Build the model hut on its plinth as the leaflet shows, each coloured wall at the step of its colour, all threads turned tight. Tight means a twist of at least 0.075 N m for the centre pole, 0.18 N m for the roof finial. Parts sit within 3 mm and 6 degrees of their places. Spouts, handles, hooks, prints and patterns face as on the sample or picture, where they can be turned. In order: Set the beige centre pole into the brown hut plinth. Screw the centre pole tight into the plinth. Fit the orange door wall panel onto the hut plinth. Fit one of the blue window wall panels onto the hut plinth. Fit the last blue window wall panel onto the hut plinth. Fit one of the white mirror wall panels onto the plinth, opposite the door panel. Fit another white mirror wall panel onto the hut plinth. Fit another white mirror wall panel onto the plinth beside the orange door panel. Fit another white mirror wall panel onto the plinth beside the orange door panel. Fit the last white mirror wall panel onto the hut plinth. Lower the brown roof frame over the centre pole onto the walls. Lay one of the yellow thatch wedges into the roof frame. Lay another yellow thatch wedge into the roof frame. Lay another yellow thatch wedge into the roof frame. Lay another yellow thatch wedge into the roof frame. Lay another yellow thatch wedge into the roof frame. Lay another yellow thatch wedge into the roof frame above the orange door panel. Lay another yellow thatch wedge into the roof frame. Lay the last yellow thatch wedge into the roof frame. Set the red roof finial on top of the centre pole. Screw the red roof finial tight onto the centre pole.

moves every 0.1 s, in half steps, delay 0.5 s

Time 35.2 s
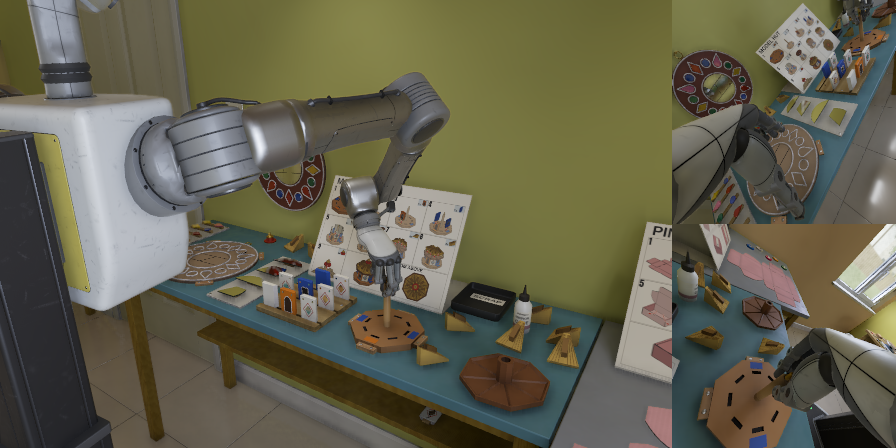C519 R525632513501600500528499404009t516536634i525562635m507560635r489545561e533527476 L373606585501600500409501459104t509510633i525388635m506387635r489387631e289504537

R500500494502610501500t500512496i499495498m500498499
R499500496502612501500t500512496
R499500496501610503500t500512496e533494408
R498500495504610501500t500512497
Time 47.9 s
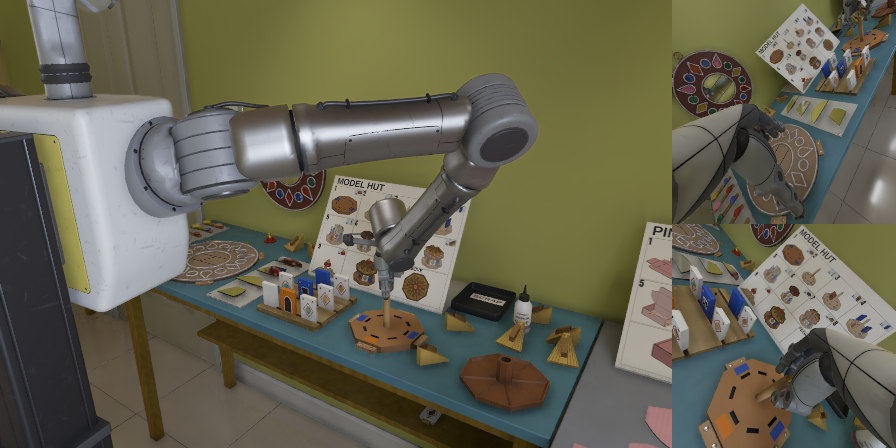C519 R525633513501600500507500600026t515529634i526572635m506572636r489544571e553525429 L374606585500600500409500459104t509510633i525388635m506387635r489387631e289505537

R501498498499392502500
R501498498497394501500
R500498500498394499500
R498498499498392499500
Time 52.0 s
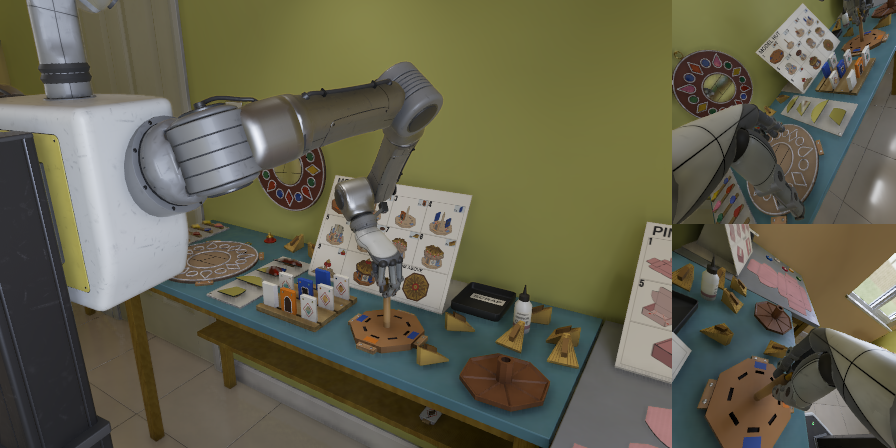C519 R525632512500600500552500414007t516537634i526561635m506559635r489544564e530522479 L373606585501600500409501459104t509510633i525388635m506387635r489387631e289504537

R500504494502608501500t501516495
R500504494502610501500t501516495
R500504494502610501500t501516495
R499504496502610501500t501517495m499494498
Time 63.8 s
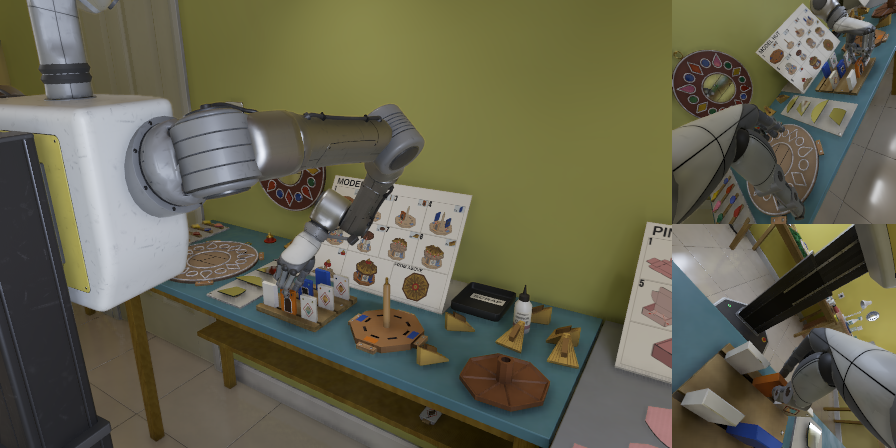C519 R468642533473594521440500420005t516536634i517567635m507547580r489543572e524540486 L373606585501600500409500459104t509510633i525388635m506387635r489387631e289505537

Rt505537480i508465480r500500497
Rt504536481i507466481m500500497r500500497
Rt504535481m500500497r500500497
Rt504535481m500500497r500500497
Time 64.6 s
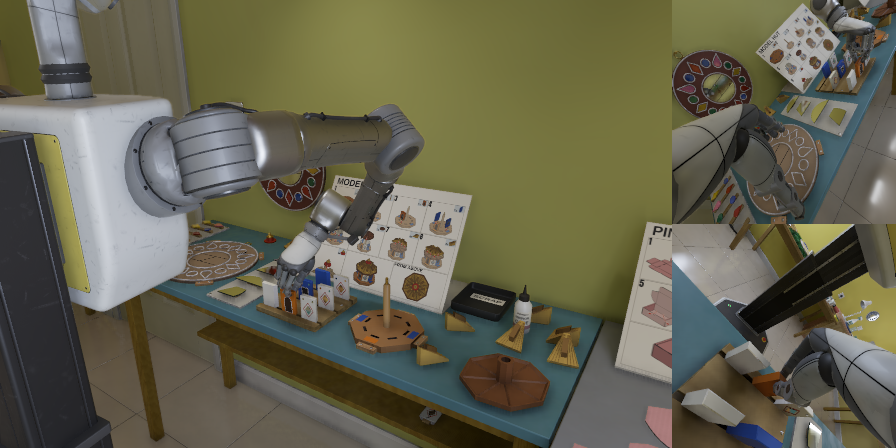C519 R468642533473594521440500420000t517542634i517562635m507547577r489543568e524540486 L373606585501600500409500459104t509510633i525388635m506387635r489387631e289505537

R501436496t504535481m500500497
R507424492t504535481m500501497r500501498e510442491
R518418485t504535482r500502499
R541432470t504535482
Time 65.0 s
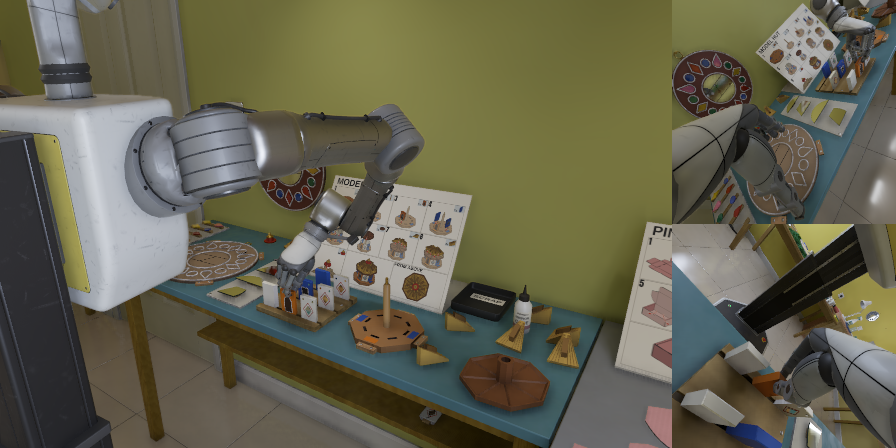C519 R468642533473594521440500420000t517542634i517562635m507547573r489544564e524540485 L373606585501600500409501459104t509510633i525388635m506387635r489387631e289505537

R570464449t504535482
R589492436t504535482
R596504433t504535482
R594510434t504535482e539496440
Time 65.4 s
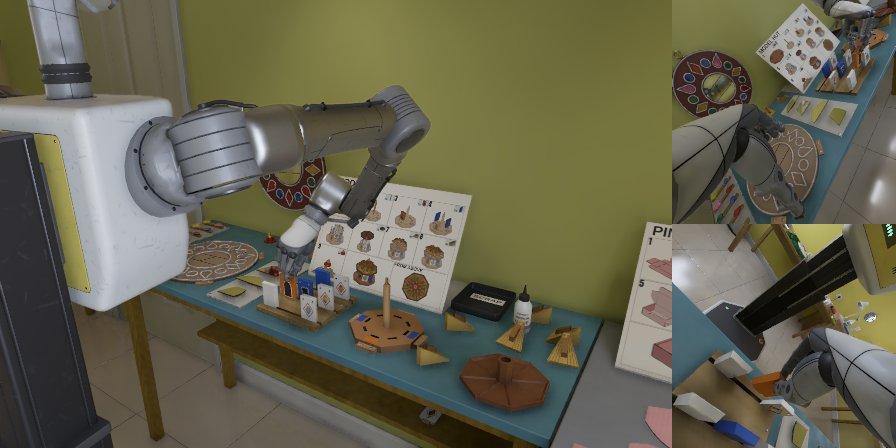C519 R469629533473594521440501420000t517542634i517562635m507548569r489545561e526530484 L374606585501600500409500459104t509510633i525388635m506387635r489387631e289505537

R590518433t504535482e533500444
R588526434498500499500t504535482
R589532436t504535482
R582540442t504535482
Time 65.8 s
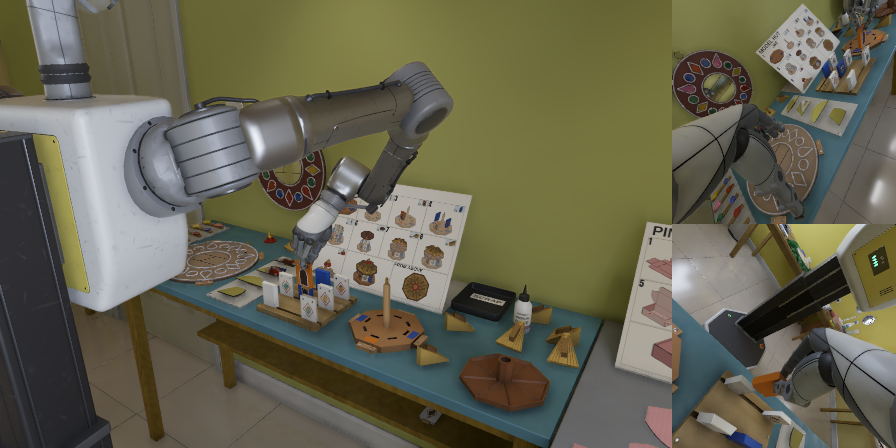C519 R482620524473594521440501420000t517542634i517562635m507548568r489547560e535522472 L373606585501600500409501459104t509510633i525388635m506387635r489387631e289505537

R569550450t504535482
R549552464t504535482e513548475
R524544481t504535482
R508530490t504535482
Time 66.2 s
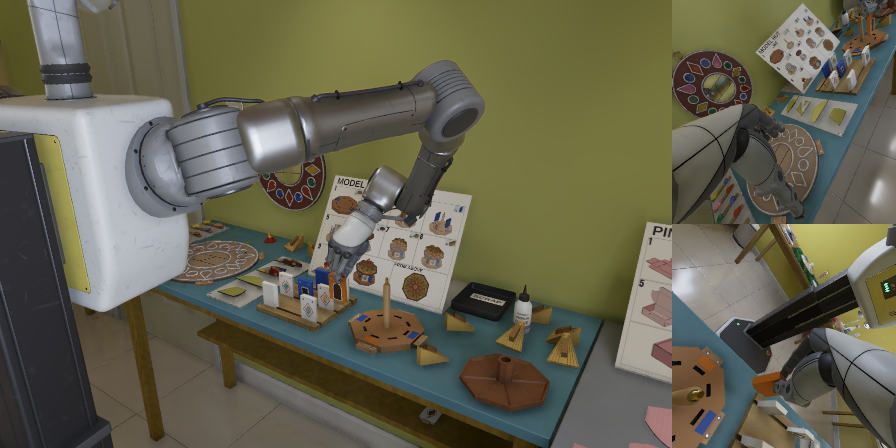C519 R502623510472594521440500420000t517542634i517562635m507548568r489547560e544521458 L373606585501600500409501459104t509510633i525388635m506387635r489387631e289505537

R501512498t504534482
Rt504534482
Rt504535482
R499498497t504535482
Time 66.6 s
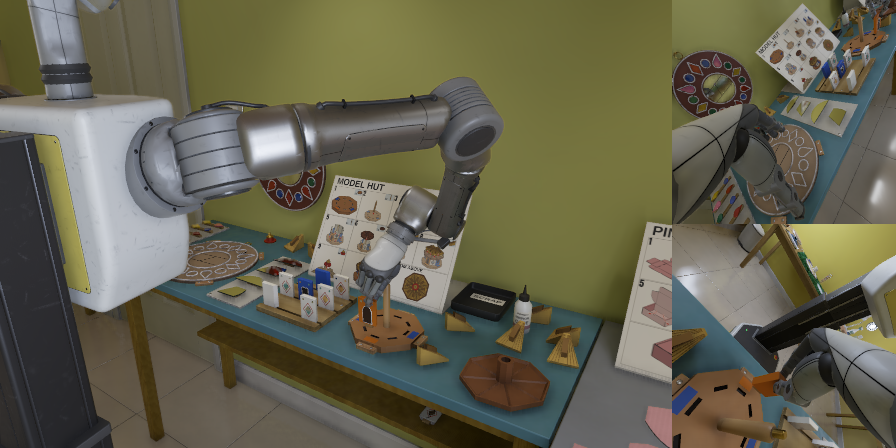C519 R517633500472594521440500420000t517542634i517562635m507548568r489547560e548529450 L374606585500600500409500459104t509510633i525388635m506387635r489387631e289505537

Rt504534482
Rt504534482
R499498497t504534482
Rt504534482
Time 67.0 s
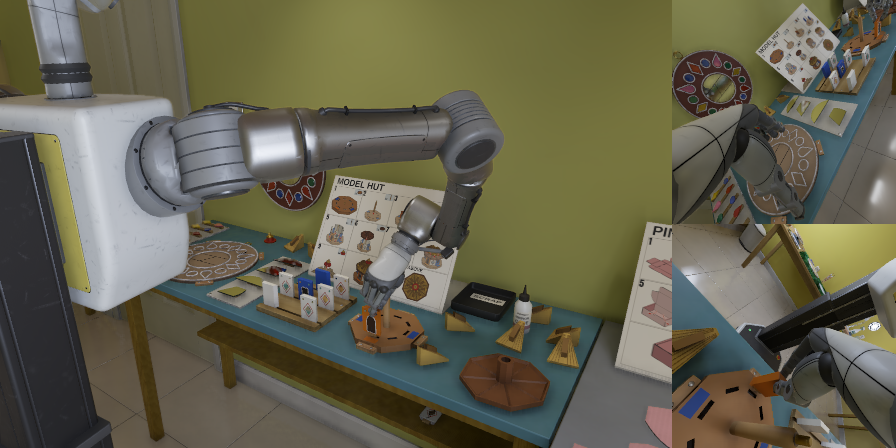C519 R518638499472594521440500420000t517542634i517562635m507548568r489547560e548532449 L374606585500600500409500459104t509510633i525388635m506387635r489387631e289504537

R499498497t504534482
Rt504534482
Rt504534482
R500498500t504534482
R505498504499500504500t503534482
R508498507498498506500t503534482
R509498510498498506500t503534482
R507498509498498506500t503534482i507465481
R505502504t503534482
R503504499t503534482
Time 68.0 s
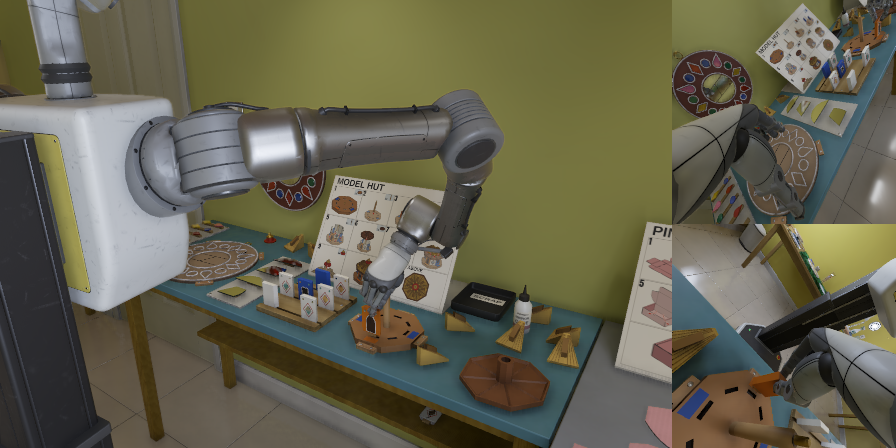C519 R518638499473594521440500420000t517542634i517562635m507548568r489547560e548532449 L374606585500600500409500459104t509510633i525388635m506387635r489387631e289504537

R501506498t503534482
R499506497t503534482
R499506497t503534482
R499506497t503534482
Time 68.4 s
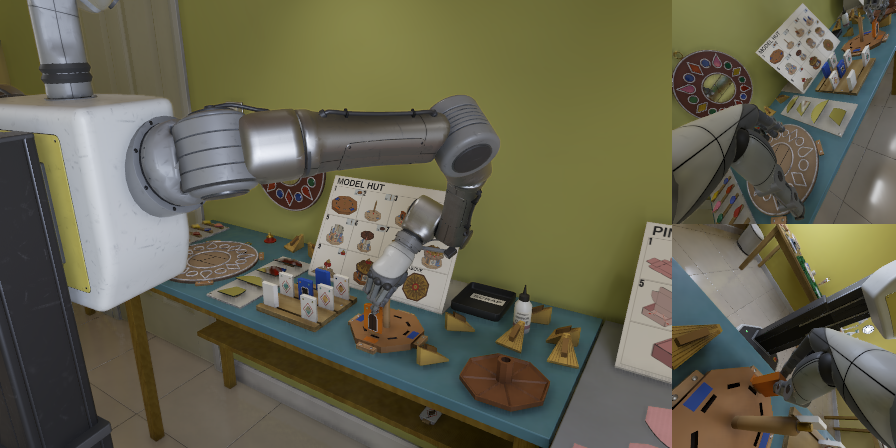C519 R519637501469593519441496419000t517542634i517562635m507548568r489547560e547534452 L374606585500600500409500459104t509510633i525388635m506387635r489387631e289504537

R499506497t503534482
R499506497t503534482
Rt503534482
Rt503534482
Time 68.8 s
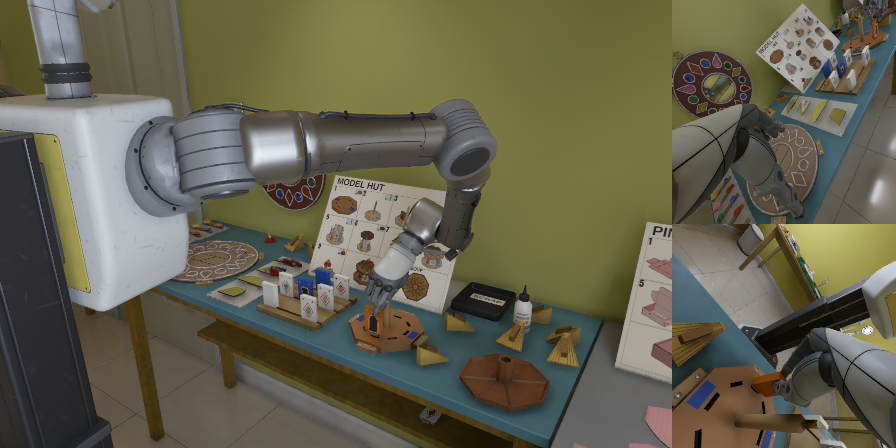C519 R520639502468593518441496419000t517542634i517562635m507548568r489547560e547536452 L374606585500600500409500459104t509510633i525388635m506387635r489387631e289504537

Rt503534482
Rt503534482
R501504498t503534482
R501508498t503534482
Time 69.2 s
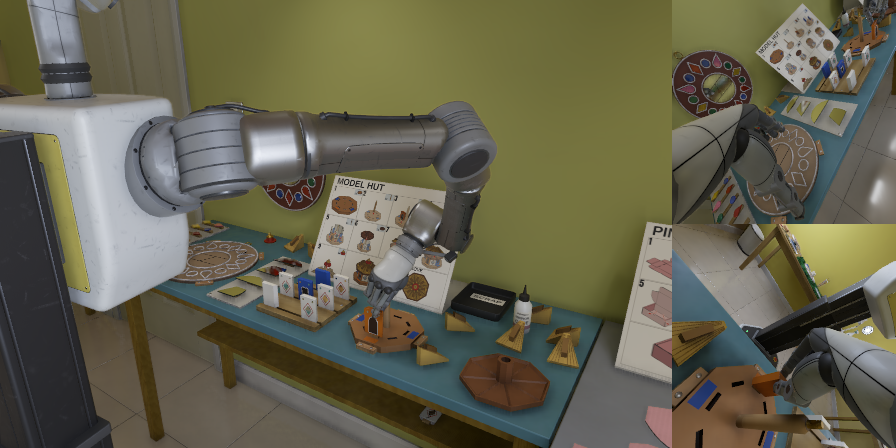C519 R519640502468593518441496419000t517542633i517563635m507548568r489547560e547536452 L374606585501600500409501459104t509510633i525388635m506387635r489387631e289504537

R499512497t503534482
R499516497t503534482
R499520497t503534482
R499522497t503534483
R498524499t503533483
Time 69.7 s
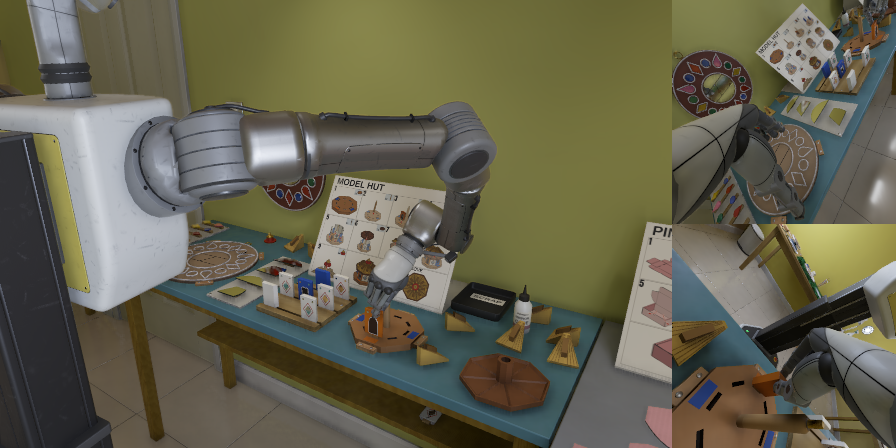C519 R520640502468593518441496419000t517542633i517563635m507548568r489547560e547537452 L374606585501600500409500459104t509510633i525388635m506387635r489387631e289504537

R499522497t504535481i507466481
R499524497t504534481
Rt504534482 L503498499499500502500
Rt504534482
